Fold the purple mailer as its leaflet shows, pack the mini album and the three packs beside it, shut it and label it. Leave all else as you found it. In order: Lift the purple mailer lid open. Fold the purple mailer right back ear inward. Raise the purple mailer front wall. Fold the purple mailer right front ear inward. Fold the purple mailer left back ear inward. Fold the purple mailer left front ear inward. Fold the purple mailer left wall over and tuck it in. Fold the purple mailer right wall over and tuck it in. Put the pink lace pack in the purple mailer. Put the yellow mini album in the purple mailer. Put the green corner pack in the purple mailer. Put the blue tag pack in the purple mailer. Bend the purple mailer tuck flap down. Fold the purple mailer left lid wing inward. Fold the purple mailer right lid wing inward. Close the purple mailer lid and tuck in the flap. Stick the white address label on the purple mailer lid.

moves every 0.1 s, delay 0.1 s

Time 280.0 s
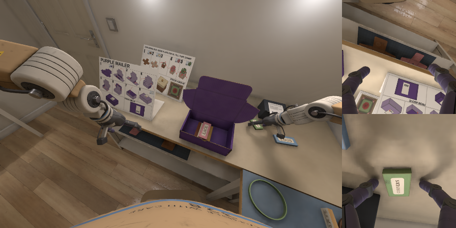C549 R628637347500590544400500501066t500459646i500542646e632542270 L453602315508596526400509500103t500560646i500441647e399512290 E500549

Rt500512500i500488500
Rt500510500i500488500
Rt500505500i500489500
R499499498500500500500t500501500i500499500
Rt500506498i500491498
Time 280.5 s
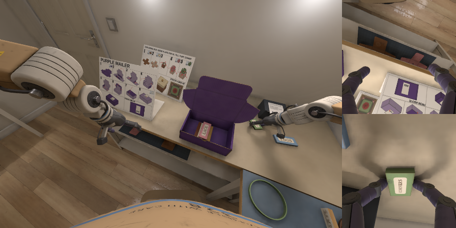C549 R629637347500590544400500501042t500472646i500531647e632542270 L453602315508596526400509500103t500560646i500441647e399512290 E500549

Rt500513496i500483495
Rt500516495i500477493
hold
Rt500516495i500476493
hold
Ri500477493
hold
R500497498
R500486497
R500472494
R502464487
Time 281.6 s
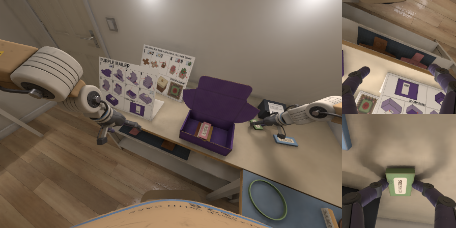C549 R629634346500590544400500501039t500474646i500530646e634540267 L453602315508596526400509500103t500560646i500441647e399512290 E500549

R505465477500501500500
R512468462500503500500
R518472450499504500500
R521473443499504500500
R522473441499504500500
